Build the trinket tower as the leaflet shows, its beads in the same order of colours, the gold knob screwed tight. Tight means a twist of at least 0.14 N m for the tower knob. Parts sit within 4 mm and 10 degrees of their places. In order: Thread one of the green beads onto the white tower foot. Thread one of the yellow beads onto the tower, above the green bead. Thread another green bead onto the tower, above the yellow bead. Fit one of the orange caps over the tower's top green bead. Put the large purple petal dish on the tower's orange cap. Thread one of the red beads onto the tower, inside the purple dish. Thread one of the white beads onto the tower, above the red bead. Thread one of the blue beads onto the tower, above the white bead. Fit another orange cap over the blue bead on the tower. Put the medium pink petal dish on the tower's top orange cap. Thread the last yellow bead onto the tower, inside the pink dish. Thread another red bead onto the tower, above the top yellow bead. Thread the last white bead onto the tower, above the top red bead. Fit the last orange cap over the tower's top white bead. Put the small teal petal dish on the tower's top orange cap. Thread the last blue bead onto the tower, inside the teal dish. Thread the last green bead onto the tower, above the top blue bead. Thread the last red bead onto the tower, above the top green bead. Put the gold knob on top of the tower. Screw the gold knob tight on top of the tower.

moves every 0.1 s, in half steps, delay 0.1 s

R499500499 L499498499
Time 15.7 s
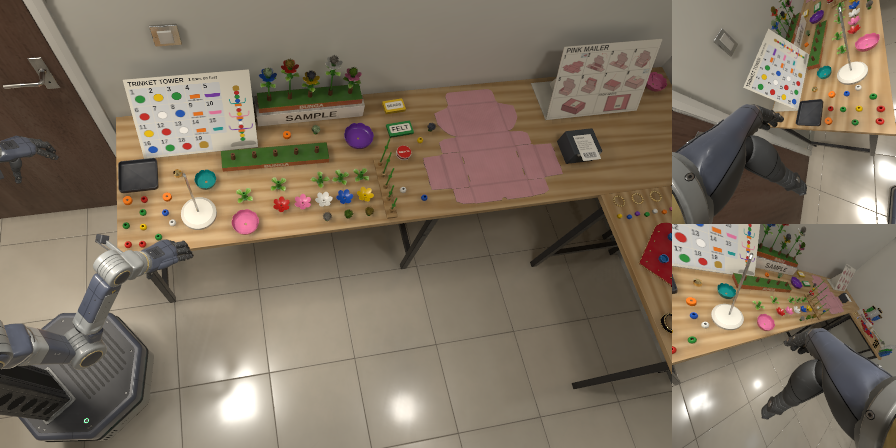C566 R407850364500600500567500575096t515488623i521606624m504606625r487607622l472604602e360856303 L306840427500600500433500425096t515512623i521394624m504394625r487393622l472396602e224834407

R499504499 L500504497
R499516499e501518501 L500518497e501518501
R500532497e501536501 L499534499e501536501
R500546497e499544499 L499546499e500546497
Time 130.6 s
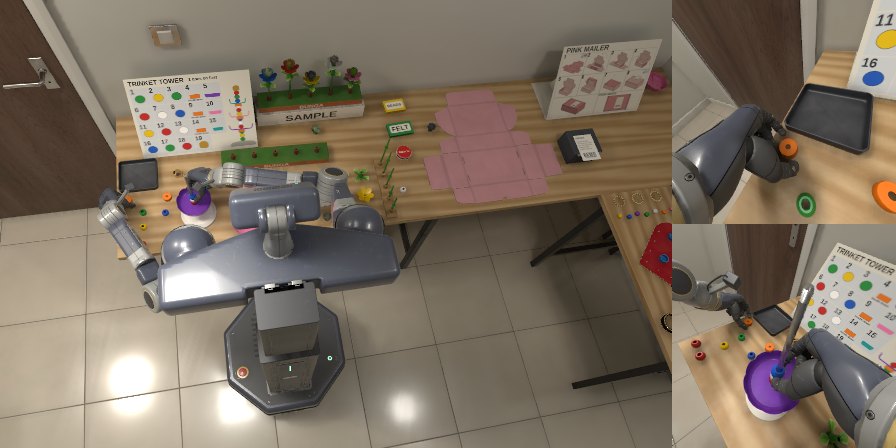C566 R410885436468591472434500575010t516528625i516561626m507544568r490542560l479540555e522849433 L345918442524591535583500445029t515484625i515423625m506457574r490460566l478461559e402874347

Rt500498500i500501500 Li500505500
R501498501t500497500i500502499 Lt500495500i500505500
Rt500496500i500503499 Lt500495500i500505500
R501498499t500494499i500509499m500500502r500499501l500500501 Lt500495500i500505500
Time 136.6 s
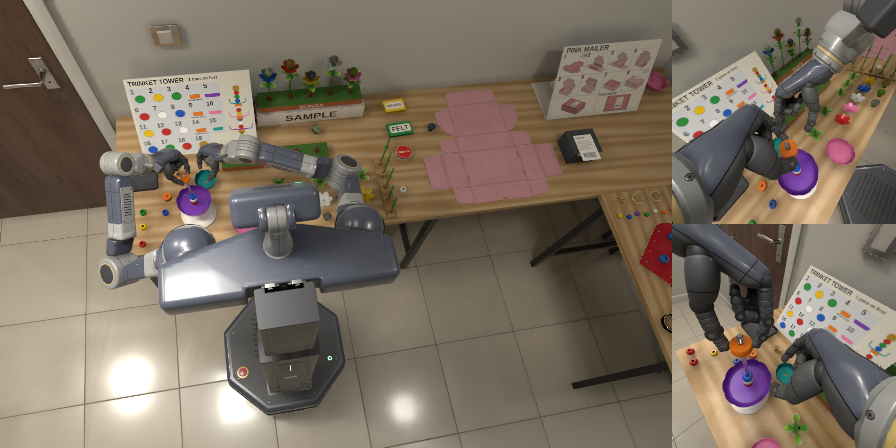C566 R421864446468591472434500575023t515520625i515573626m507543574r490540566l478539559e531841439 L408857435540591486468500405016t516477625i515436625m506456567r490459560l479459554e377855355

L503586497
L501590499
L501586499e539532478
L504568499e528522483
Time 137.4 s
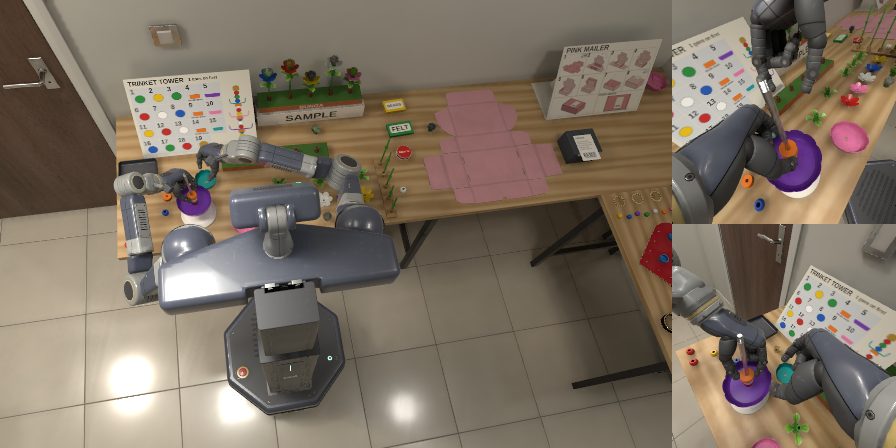C566 R421864446468591472434500575023t515520625i515573626m507543574r490541566l478539559e531841439 L408883435540591486468500405016t515477625i515436625m506456567r490459560l479459554e390867348

hold
Ri500501500
Rt500494500i500509499m499501505r500500501
Rt499476500i500526497m498512524r499501515l501499507
Rt499459492i501543488m497546540r497523541l500506528
Rt500456485i505543484m497577529r497566544l495539544
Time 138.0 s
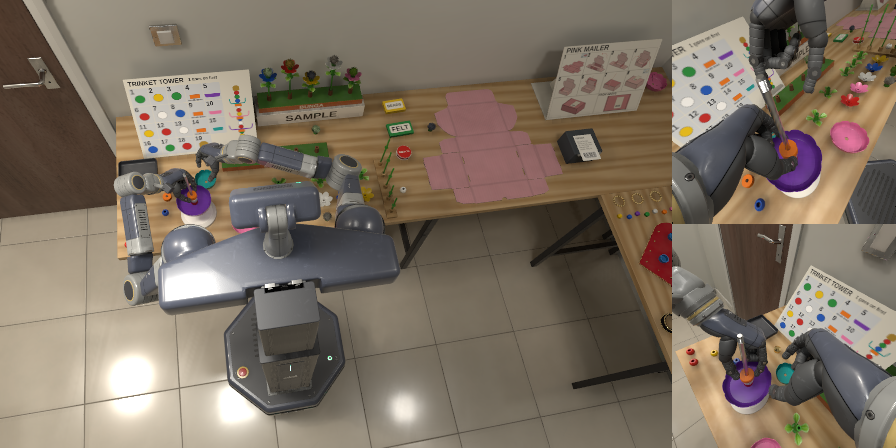C566 R421864446468591472434500575051t514504626i515592624m505549591r490540576l479538564e531841439 L408883435540591486468500405016t515477625i515436625m506456567r490459560l479459554e390867348

Rt499468483i504526487m498573507r498580522l490581521
Ri505514491m501543492r500564496l492574497
Rt501494494m501515494
Rt501498497m501504498r501512494l500511490
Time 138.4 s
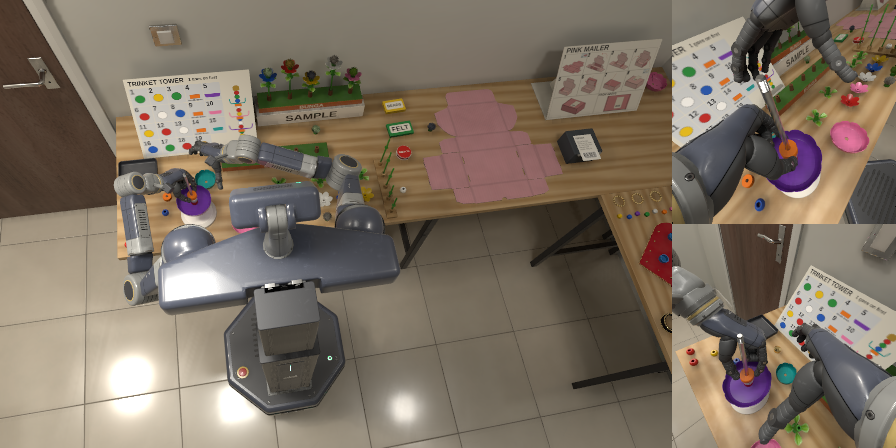C566 R421864446468591472434500575096t514465608i520628608m503628609r487624608l470616593e531841439 L408883435540591486468500405016t515477625i515436625m506456567r490459560l479459554e389867348

R506500497500498500500t501503503i500497504m500497504r500498503l502497503 Lt501495499i500504499
R523514498500490500500t500512509i500488510m500489510r500490509l502492508e524504500 Lt500498500i500501500
R543532499500480500500t500512509i500488510m500488510r500489509l501491508 Lt500501500i500499500
R562546500501472499500t500510507i500487509m500487509r500488508l500496504 L503498500500502500500t500502500i500498500
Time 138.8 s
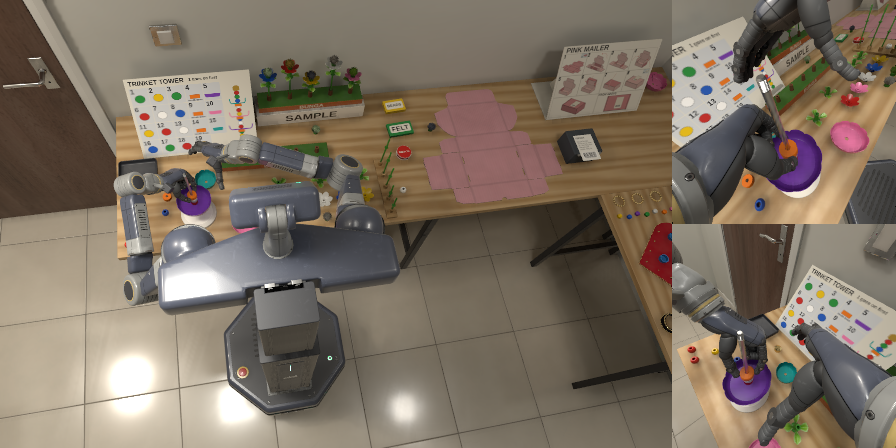C566 R424866446470591471430500572096t515471613i521622614m504623615r487622612l472615594e536843439 L408883435540591486468500405017t516477625i515435626m506456568r490459560l479459554e389867348

R575556499503466500500t500506503i500494504m500494504r500495504l500497503 L501494499t500504500i500497500
R577560498503462500500t500504502i500495503m500495503r500496503 L493480501t500505500i500496500
R570560493501462499500t500503502 L481464503t500506500i500491500m500500502r500500502l500500502
R561562487501462499500t500498500i500497502m500497501e542520478 L462464500500504500500t500503500i500492500m500501504r500501504
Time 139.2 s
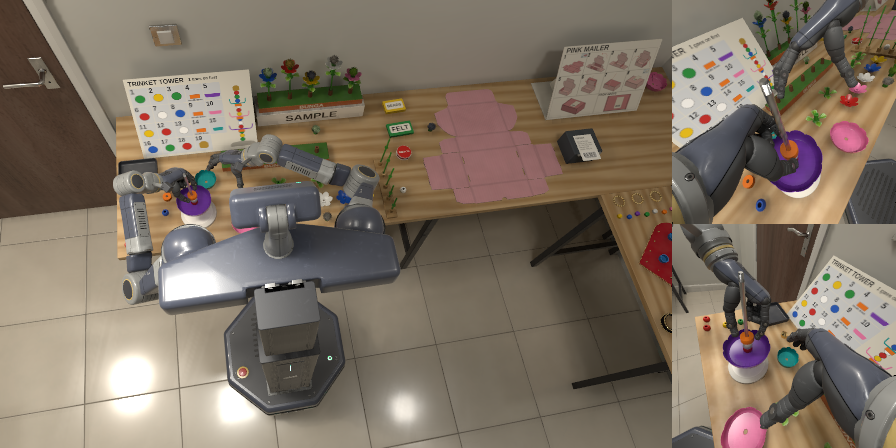C566 R440878446478591466414499552096t515480619i521613620m504613622r488614618l472609599e549850433 L407880436540591486467500406024t515482625i515431626m506456568r490459560l479459554e387864350

R552562480501464499500t500500499i500495501m500497500 L442476493500506500500t500501500r500501505l500500503
R539560475503466497500t500499500i500500499m500501500 L431510484500510500500m500500504r500501503
R527558467503468497500t500502501i500502499m500501500 L426542476500512500500t500499500r500500502
R517550468503472500500 L425558471500512500500m500500502l500501501e490490493
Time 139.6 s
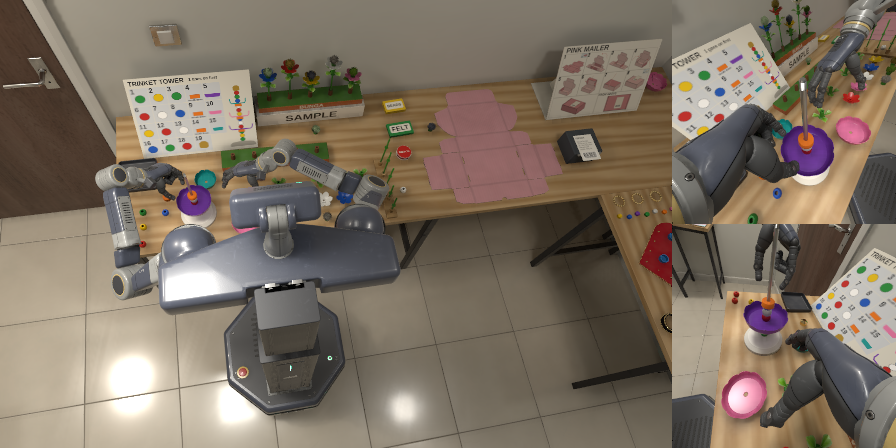C566 R450893440490592462403500525096t515480619i521611621m504612622r488613618l472609599e554855428 L392880433539590483461500408029t515484625i515424626m506456573r491460565l478459558e382861350

R510542469503478500500 L426560473501512501500l501501502e487486495
R504534472501482499500 L426560473501512501500e484484504
R502526476501486499500 L429558473499512501500
R502520482500490500500 L435552476499510501500
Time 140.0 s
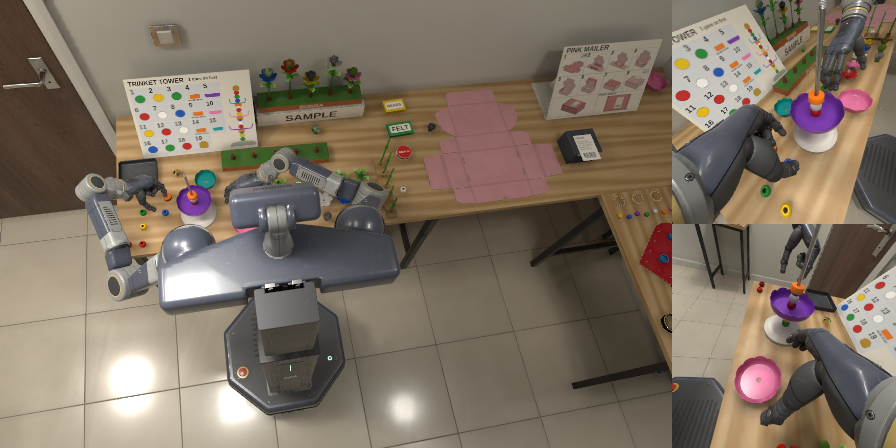C566 R451901435495593463401500512096t515481620i521612621m504612622r488613618l472609599e553857426 L377892428538590480454500411028t515483625i515423626m506457574r491460566l479461559e379857350

R501514486500492500500 L443546479501510501500
R502508490 L453538481501508501500
R502504493500498500500 L461532484500506503500
R502502496500498500500 L469524487500506503500
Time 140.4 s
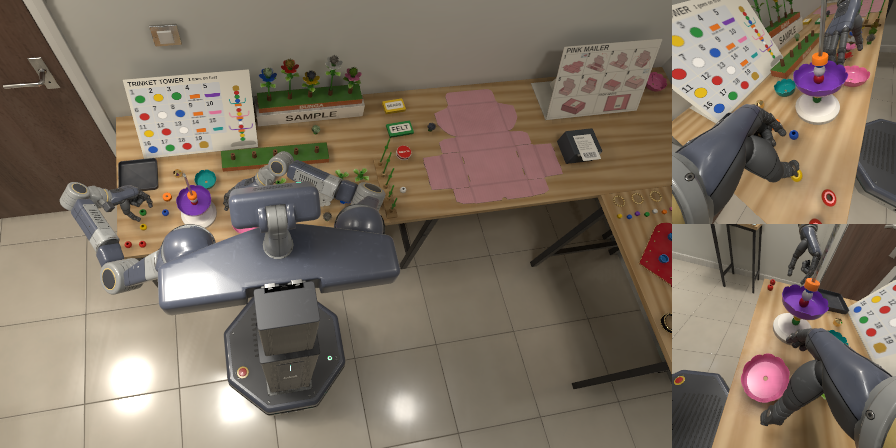C566 R451904432497593462400500507096t515481620i521612621m504612622r488613618l472609599e552858426 L365902424537590478448500415028t515483625i515423626m506457574r491460566l479460559e376854354

R501500499 L476520492
L482514492500504500500
L489508494
L493504495
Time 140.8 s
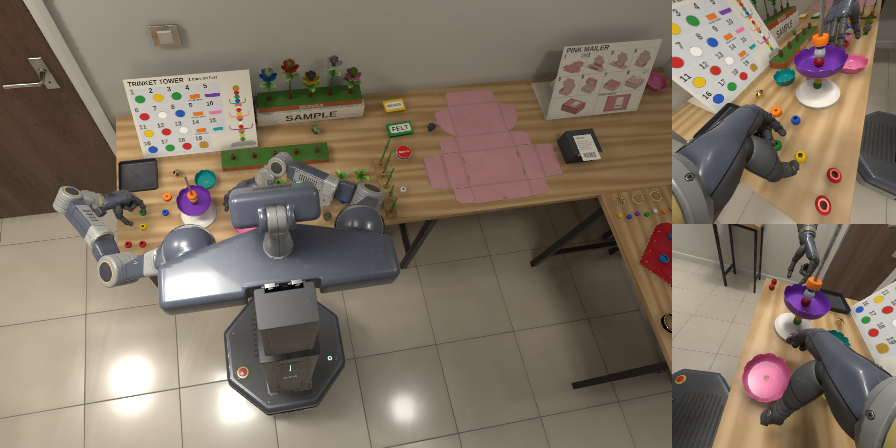C566 R451904432498593462400500506096t515481620i521612621m504612622r488613618l472609599e552858426 L360906422536590477445500417028t515483625i515423626m506457574r491460566l479460559e375852358

L496502496
hold
L501498499
hold
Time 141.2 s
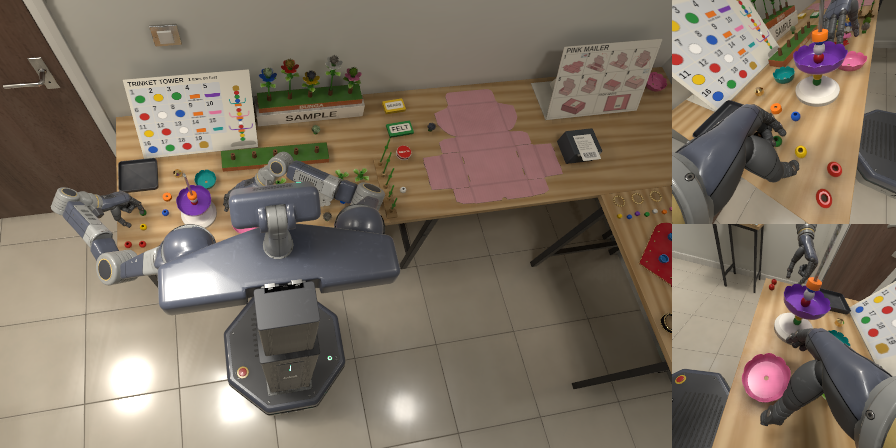C566 R451904432498593462400500506096t515481620i521612621m504612622r488613618l472609599e552858426 L359907421536590477445500416028t515483625i515423626m506457574r491460566l479460559e375852358

hold
hold
hold
R503500497
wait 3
R500516492
R501532483
R501542477e499514487
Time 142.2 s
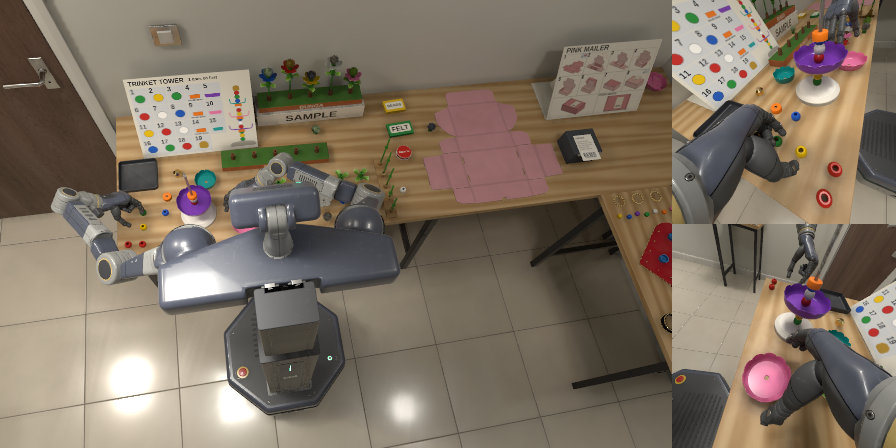C566 R451907431498593462400500506096t515481620i521612621m504612622r488613618l472609599e551860424 L359907421536590477445500416028t515483625i515423626m506457574r491460566l479460559e375852358

R501542480
R502534485
R500524489
R502512493
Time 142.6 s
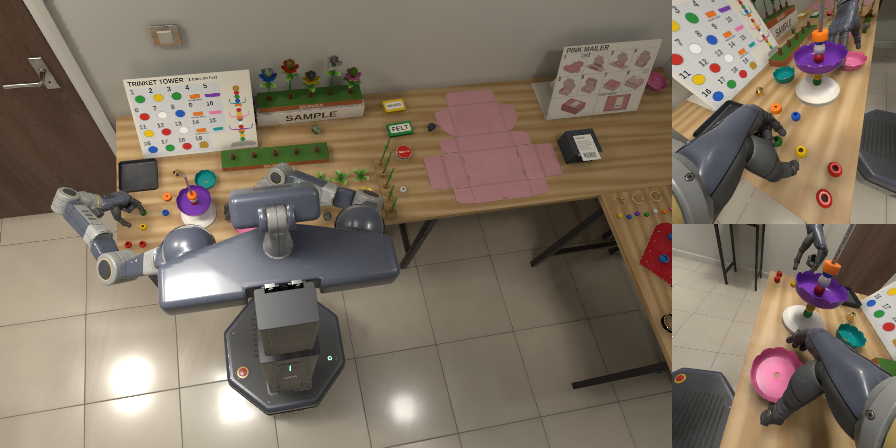C566 R451915428498593462400500506096t515481620i521612621m504612622r488613618l472609599e551862422 L359907421536590477445500416028t515483625i515423626m506457574r491460566l479460559e375852358

hold
hold
hold
Rt500509504i500491504m500492503r500491503l500490506
Rt500513505i500488505m500488503r500487503l500488507
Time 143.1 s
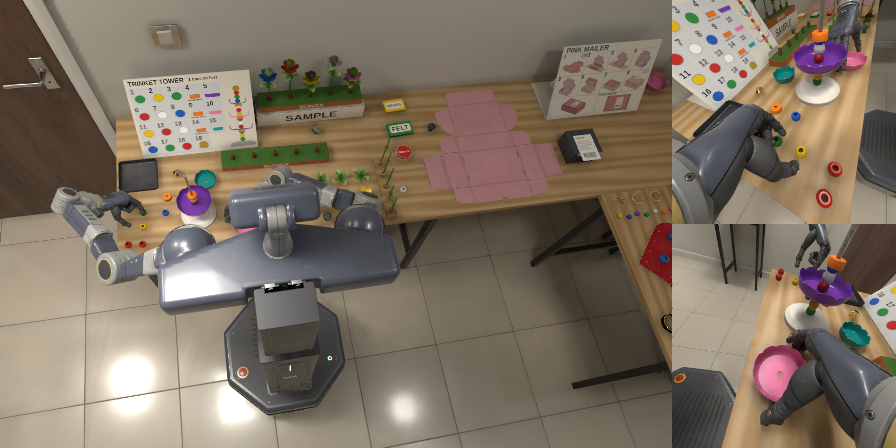C566 R451916427498593462400500506096t515482620i521612621m504612622r488613618l472608600e551863421 L359907421536590477445500416028t515483625i515423626m506457574r491460566l479460559e375852358

Rt500512504i500489504m500489503
Rt500510501i500492501m500493500r500493501
Ri500495500m500495500r500494500
Rt500493498i500499500m500501500r500495500l500499500
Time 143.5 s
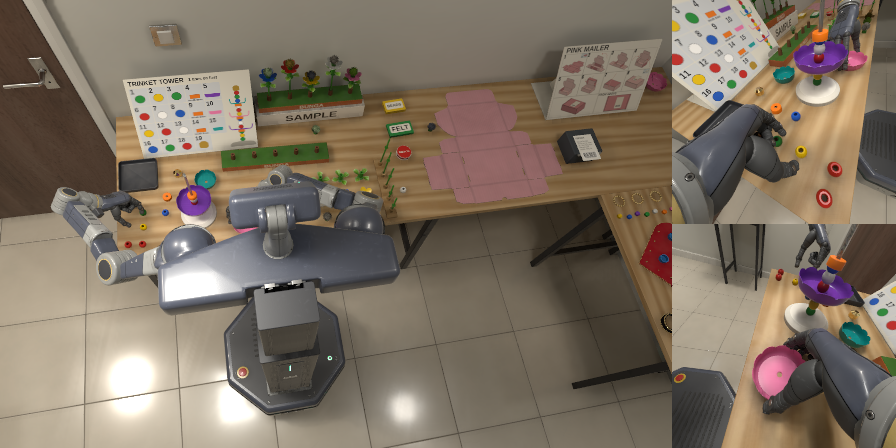C566 R451916427498593462400500506090t515495624i521600625m504599625r488599621l472596606e551863421 L359907421536590477445500416028t515483625i515423626m506457574r491460566l479460559e375852358

Rt500497500i500498501m500500501
Rt501502501i500497501m500499500
Rt501511503i500492501m500493500l499503499
Ri500491501m500492500r500493500l499498501
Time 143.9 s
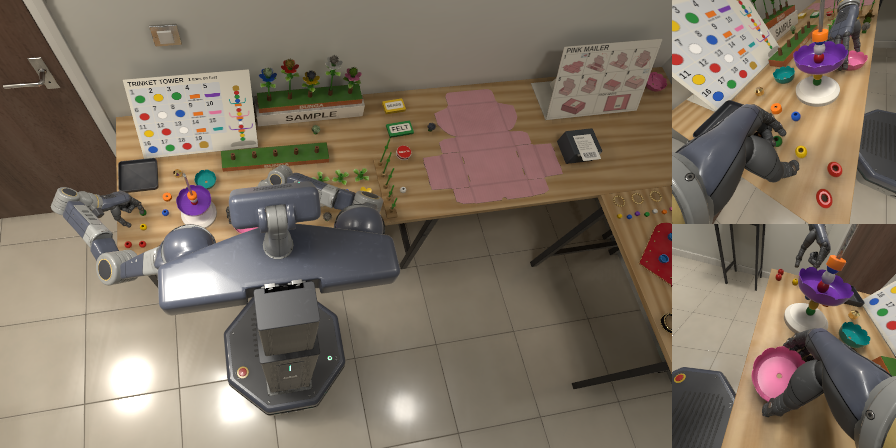C566 R451916427498593462400500506091t515492624i521598626m504598625r488595621l473592608e551863421 L359907421536590477445500416028t515483625i515423626m506457574r491460566l479460559e375852358

R501500499500498500500t500508502i500491500m500494500
Ri500493500m500496500
R501484499t499509502m500497500
R501460499i500495501m500498500
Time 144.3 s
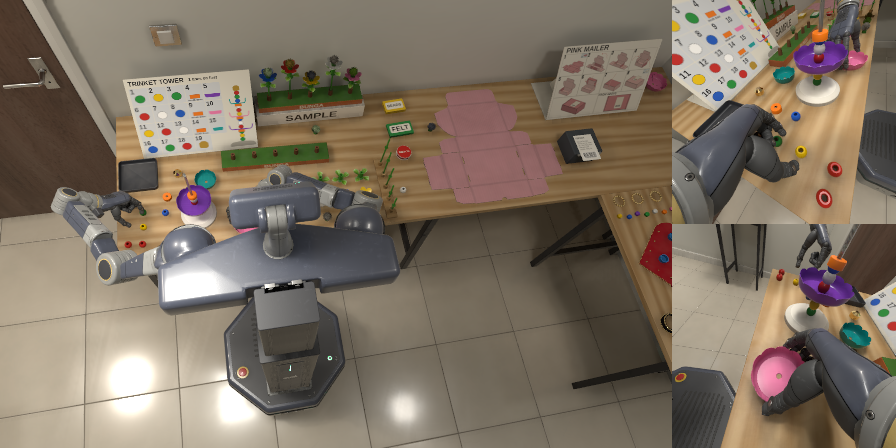C566 R451916427498593462400500505089t515491624i521595625m504595625r488589621l472590609e551862422 L359907421536590477445500416028t515483625i515423626m506457574r491460566l479460559e375852358

R500434506
R497420511500502500500e503468530
R491410519500506500500e497460538
R486404529500508500500e490458539
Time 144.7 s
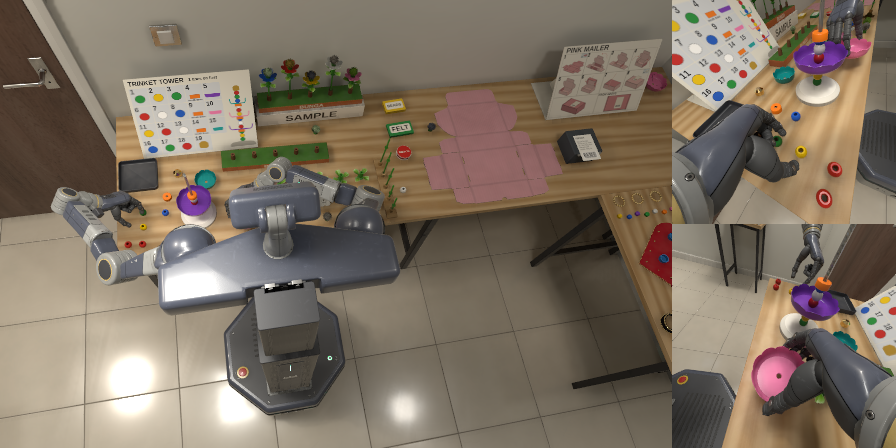C566 R450901429498593463400500507089t515491624i521595625m504595625r488589621l472590609e552856428 L359907421536590477445500416028t515483625i515423626m506457574r491460566l479460559e375852358

R481400536500510500500e483456540
R480400537500510500500e480450540
R480400537500510500500e478448539
R481400539500510500500e476446536
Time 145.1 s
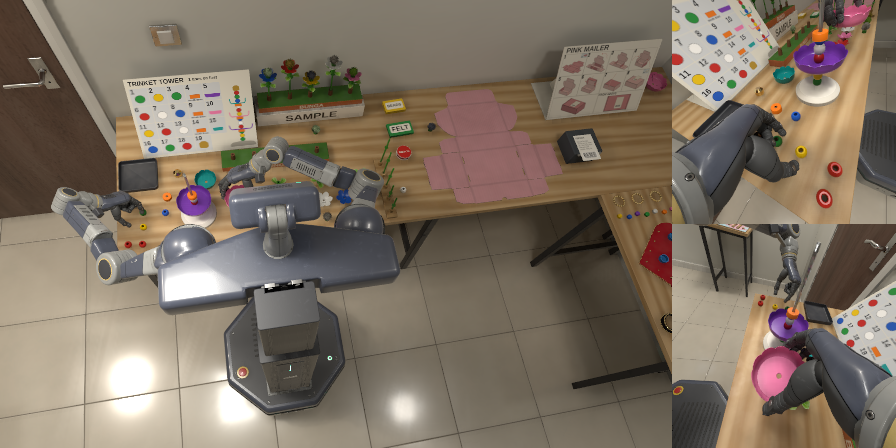C566 R446879437495593463401500514089t515491624i521595625m504595625r488589621l472590609e548845436 L359907421536590477445500417028t515483625i515423626m506457574r491460566l479460559e375851358

R477402537499510501500e472444534
R467406535500510503500e462442532
R455412531501510501500e451440529
R441416524500510500500 L501498499
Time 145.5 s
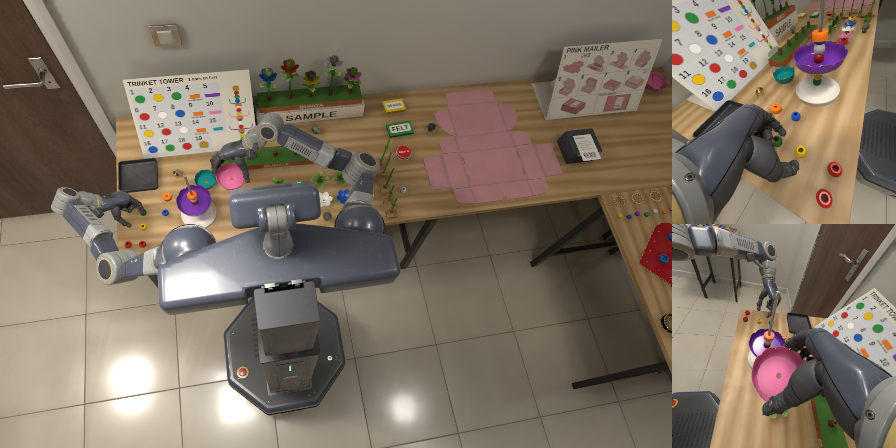C566 R439859446492593463402500521089t515491624i521595625m504595625r488589621l472590609e540833443 L359907421536590477445500417028t515483625i515423626m506457574r491460566l479460559e375852358

R428426519500512500500
R417438513500512500500
R422452509501510501500
R436466504501508501500
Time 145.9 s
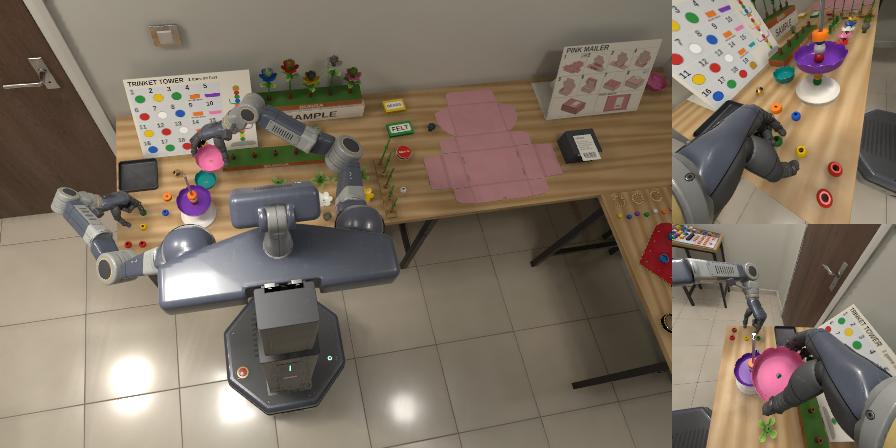C566 R422844450490593464404501529089t515491624i521595625m504595625r488589621l472590609e523821445 L359907421536590477445500417028t515483625i515423626m506457574r491460566l479460559e375852358

R460482501e461474495
R485492498
hold
hold
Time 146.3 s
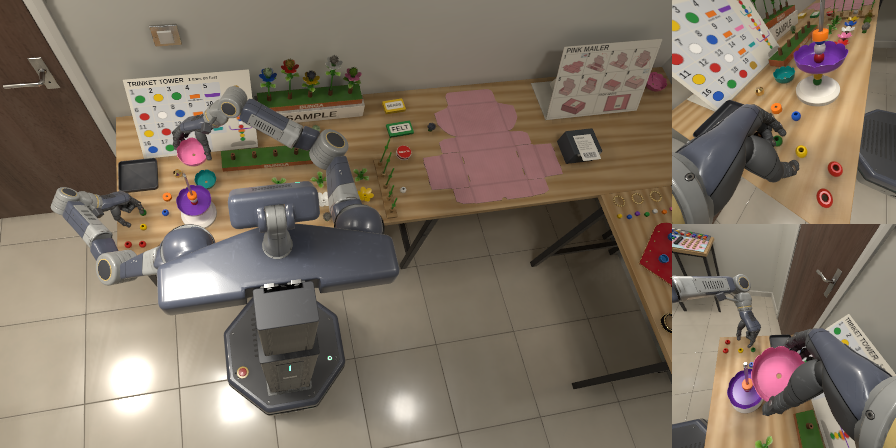C566 R414840450488593464405500532089t515491624i521595625m504595625r488589621l472590609e518818444 L359907421536590477445500416028t515483625i515423626m506457574r491460566l479460559e375852358

hold
hold
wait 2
Rt501508502m500497500
hold
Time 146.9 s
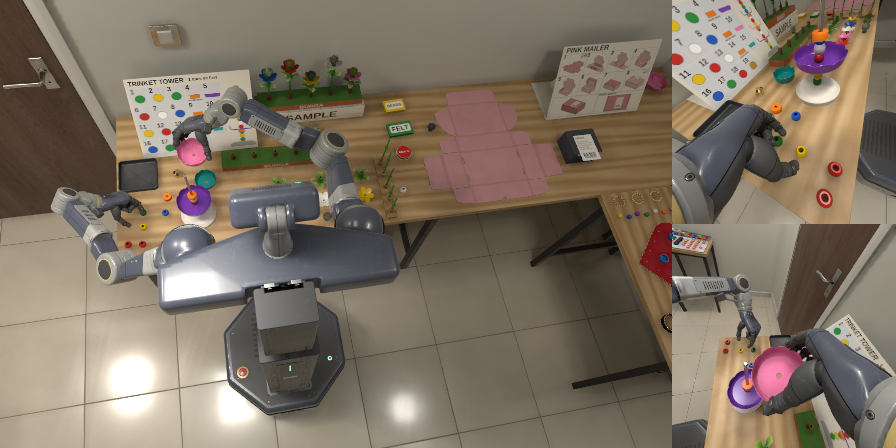C566 R414840450488593464405500532089t515491624i521595625m504595625r488589621l472590609e518818444 L359907421536590477445500416028t515483625i515423626m506457574r491460566l479460559e375852358

hold
R499498487
R494498473
R486500456
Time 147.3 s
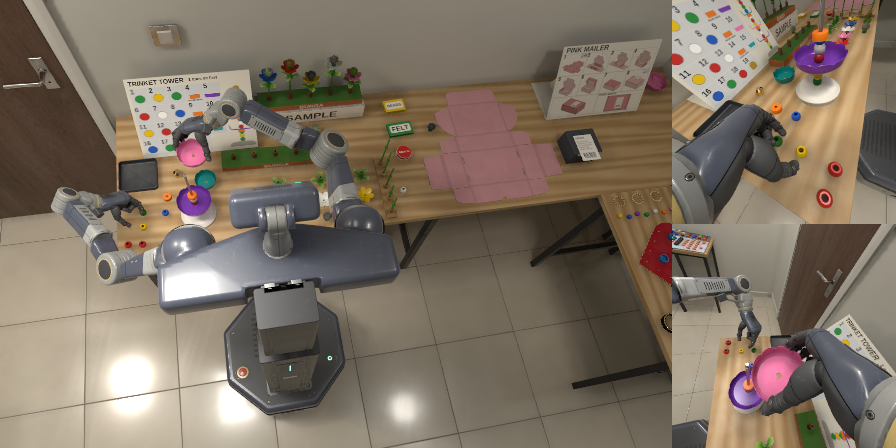C566 R413840447488593464405500532089t515491624i521595625m504595625r488589621l472590609e518818444 L359907421536590477445500417028t515483625i515423626m506457574r491460566l479460559e375852358

R481500447
R482502448
R488504454
R492506467
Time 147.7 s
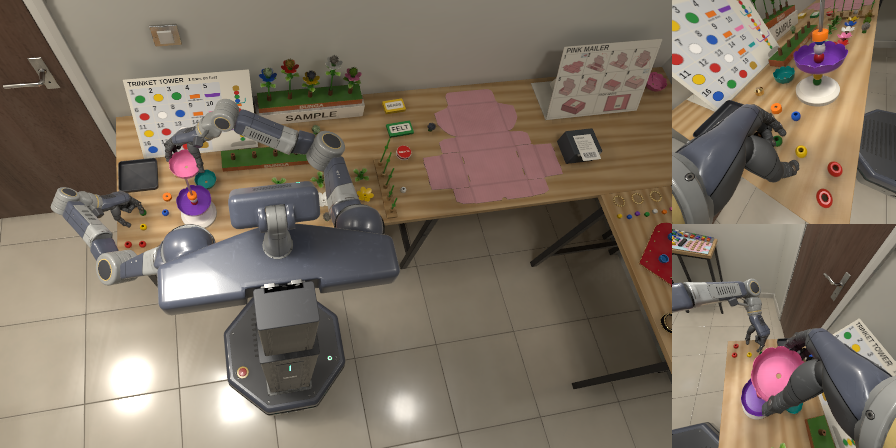C566 R409841437488593464405500532089t515491624i521595625m504595625r488589621l472590609e515819443 L358907421536590477445500416028t515483625i515423626m506457574r491460566l479460559e375852358

R495506480
R499504490
R502504496t499509502i499494501
R503506497
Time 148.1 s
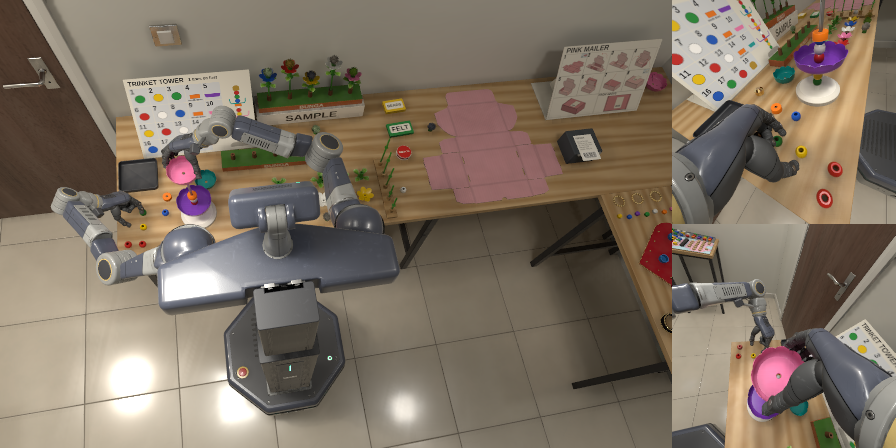C566 R408843435488593464405500532089t515491624i521595625m504595625r488589621l472590609e514820443 L359907421536590477445500417028t515483625i515423626m506457574r491460566l479460559e375852358

R504508499
R504508499
R503510497
R503510497e500500500
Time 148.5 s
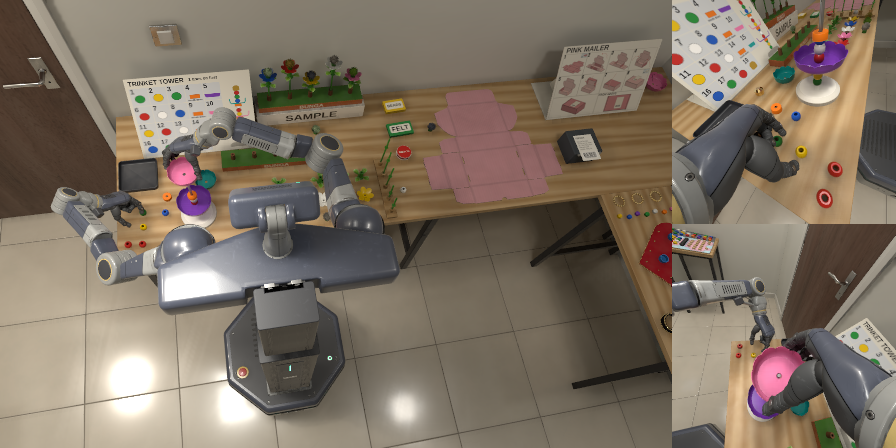C566 R408845435488593464405500532089t515491624i521595625m504595625r488589621l472590609e515821443 L359907421536590477445500416028t515483625i515423626m506457574r491460566l479460559e375852358

R501508499
R503504500
hold
hold
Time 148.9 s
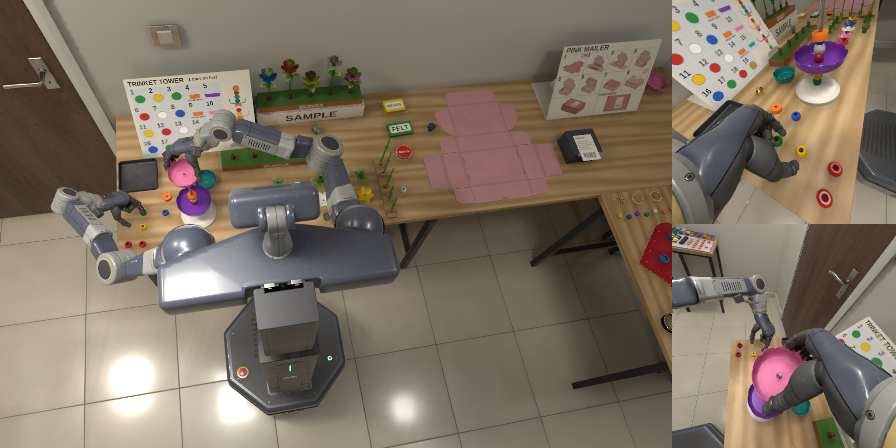C566 R408846435488593464405500532089t515491624i521595625m504595625r488589621l472590609e515821443 L359907421536590477445500416028t515483625i515423626m506457574r491460566l479460559e375852358

hold
R503522497 L509514495
R503550497 L516530491
R503574497 L519540488
R501584499e507540490 L520540487
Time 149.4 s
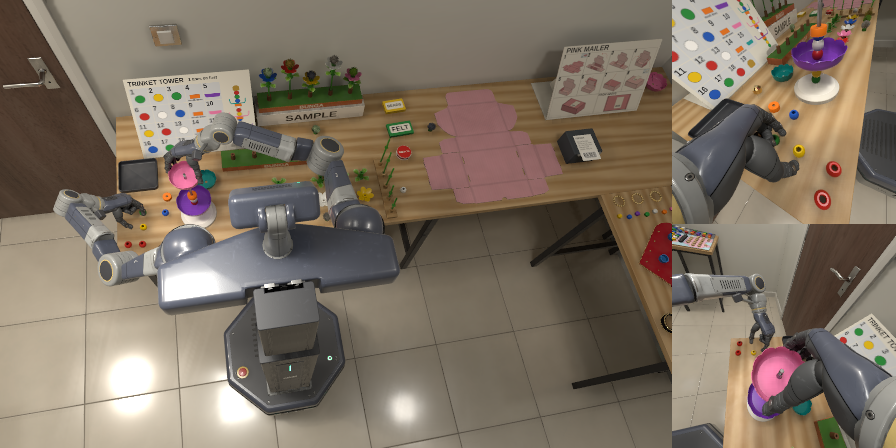C566 R408853435488593464405500532089t515491624i521595625m504595625r488589621l472590609e516827442 L360912420536590477445500416028t515483625i515423626m506457574r491460566l479460559e377854357

R503588500e506540489 L516532488
R503584500e505538487 L512522492
R503568497e502534487 L506510495
R503548497
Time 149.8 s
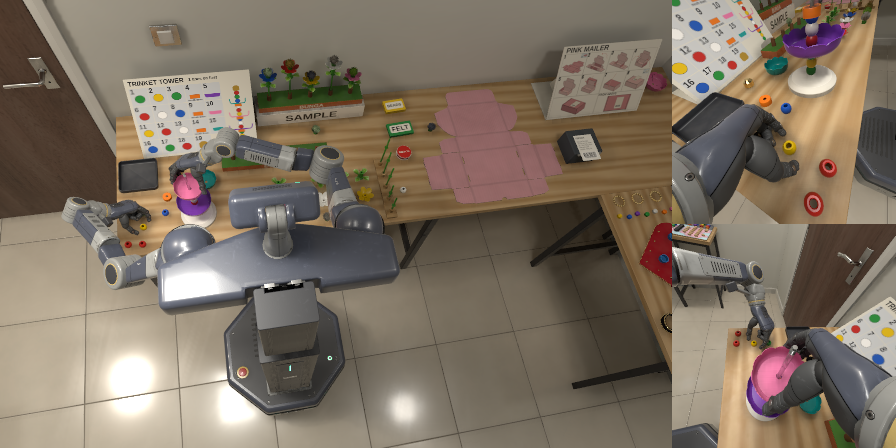C566 R408872435488593464405500532089t515491624i521595625m504595625r488589621l472590609e517835439 L363918419536590477445500416028t516483625i515423626m506457574r491460566l479460559e379857356

R501524499 L503502497
R501508499 Lt499500500
hold
hold
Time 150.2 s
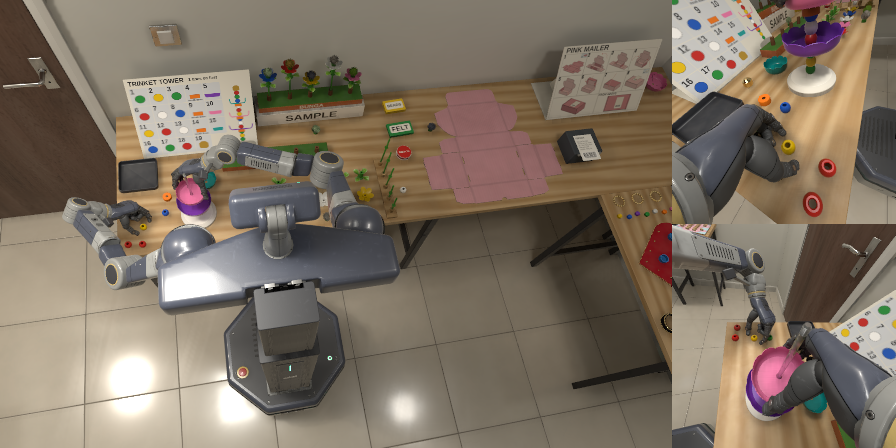C566 R408877435488593464405500532089t515491624i521595625m504595625r488589621l472590609e517837439 L363918419535591477445500416028t516483625i515423626m506457574r491460566l479460559e378857356

Rt500506501i500495500m500498500 Lt499496500i500505500
Rt500502500i500498500m500499500 Lt499495500
Rt500499500i500501500m500501500r500501500l500501500 Li500505500
Rt500498500i500503500m500502500r500503500l500502499 Lt499494500i500506500
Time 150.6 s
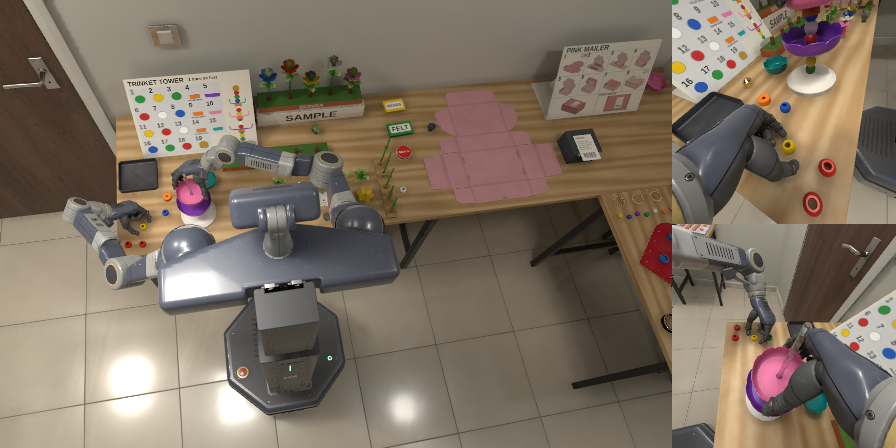C566 R408877435488593464405500532090t515490623i521595625m504595625r488589621l472590609e517837439 L363918418535591477445500416025t516482625i515427626m506457574r491460566l479460559e378857356

Rt500498499i500504500m500504500r500504500l500504499 Lt499494500i500506500
Rt500497499i500504501m500505500r500505500l500505498 Lt499494500i500506500
Rt500492496i500511497m500513498r500518499l499516492 Lt499493499i500506499
Rt500495498r500518498l500512493 Lt499492499i500506500
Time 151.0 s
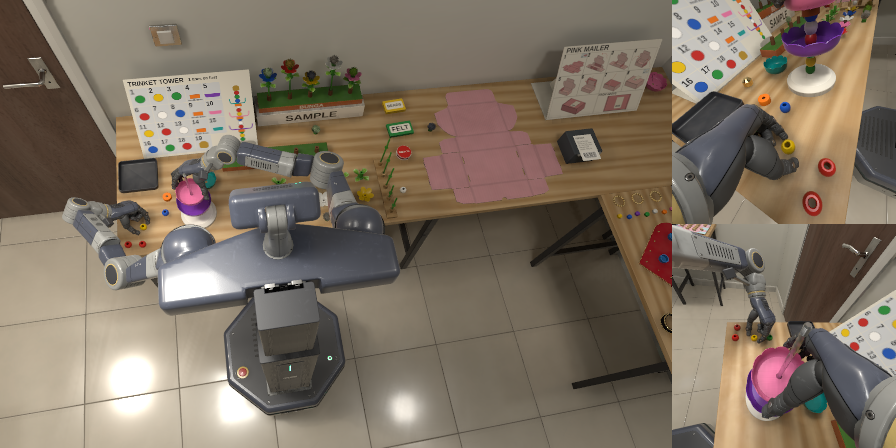C566 R408877435488593464405500532096t515487623i521601625m504600625r488594621l472595607e517837439 L363918418535591476445500416019t516479625i516433626m506457574r491460566l479460559e378857356

Rt500498499 Li500505500
Rl500505497 Lt498494500i500505500
Lt499495500i500506500
Lt499496499i500505499
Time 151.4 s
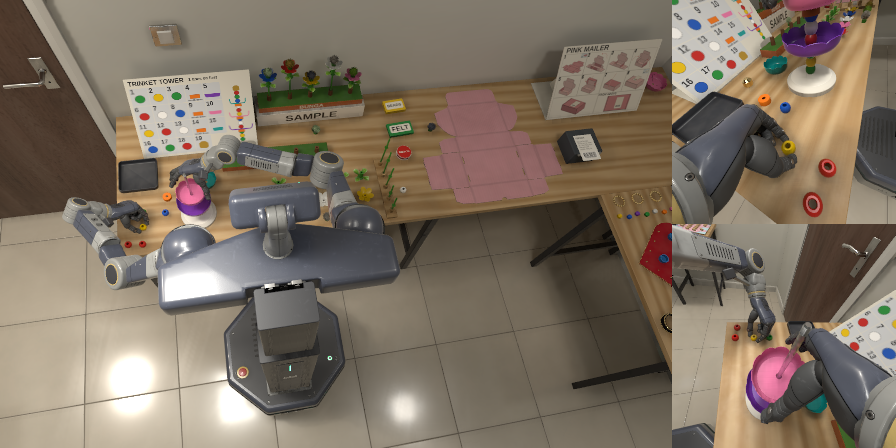C566 R408877435488593464405500532096t515484621i521609622m504610623r488611619l472608600e517837439 L363918419536591477445500416010t516473625i515438626m506457574r491460566l479460559e378857356

Lt500493498i501508497m500500497r499500497l500500497
hold
R503494500 L503498497t500490498i502509498m500500497r500500497
R505476506 L504476499i501509498m500500497r500500497l500500498e495492491
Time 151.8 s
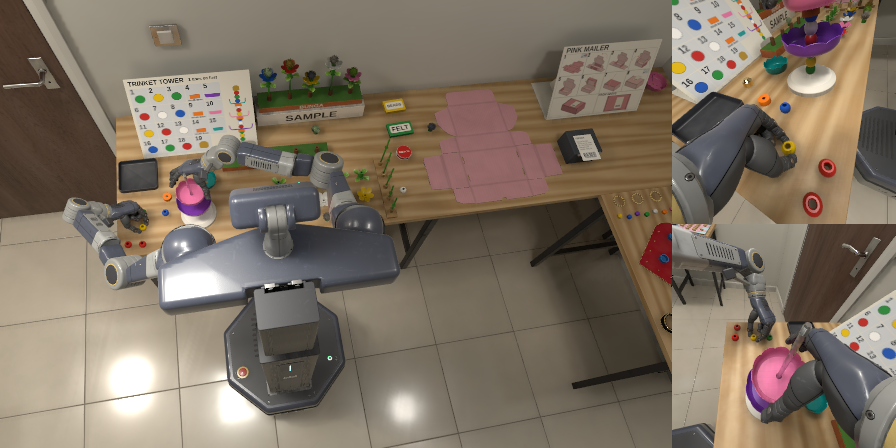C566 R408877435488593464405500532096t515484621i521609622m504610623r488611619l472608600e517837439 L363918419536590477445500416010t516473625i516440625m506456571r490460563l479460557e379857356

R511456515 L506450500t500491498i501508498m500500497l500500498e492490483
R522442524 L510428502t500494499i500506498m500500497r500499498l500500498e494492478
R537440529 L518418505500496500500i501506498l500499499e497496479
R564456531 L529410511500494500500e500496479
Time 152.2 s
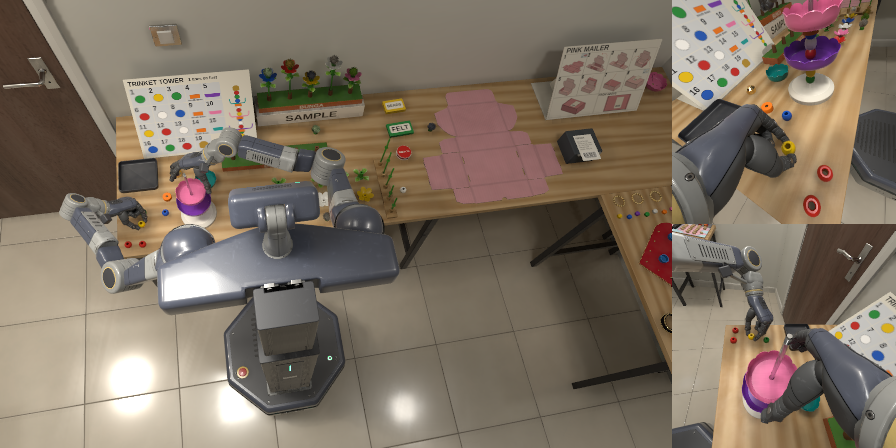C566 R411868439488593464405500532096t515484621i521610622m504610623r488611619l472608600e521832441 L364907419535591477445500416010t515473625i515439626m506456568r490460560l478460555e377856351

R588478534 L539408516500492500500t501493498e501498483
R603494533 L543408517500490500500e498498489
R608498532 L544408519500490500500e496496493
R606500530 L546408518500490497500e493492501
